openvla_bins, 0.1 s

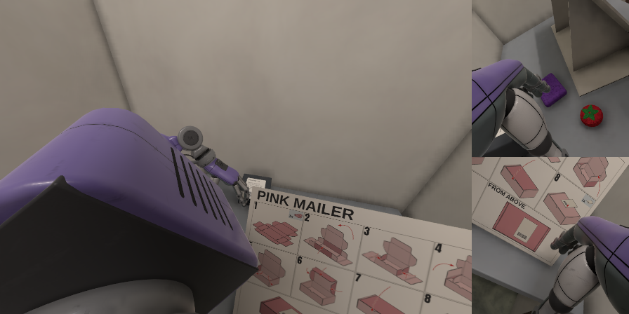R 320 365 125, -1 86 51, 36 -47 81, 96, tips 15 -12 123, 21 104 125, 4 107 125, -13 107 122. L -30 138 503, 1 90 43, -98 -7 17, 96, tips 15 12 123, 21 -104 125, 4 -106 126, -12 -107 122. Base. Head 66 31. Camera 494, 0 -85 -52

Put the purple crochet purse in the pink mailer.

128 128 128 128 128 128 255 128 128 128 128 128 128 128 128 128 128 128 128 147 130 128 125 126 128 255 128 128 128 128 128 128 128 128 128 128 128 128 128 128 128 128 128
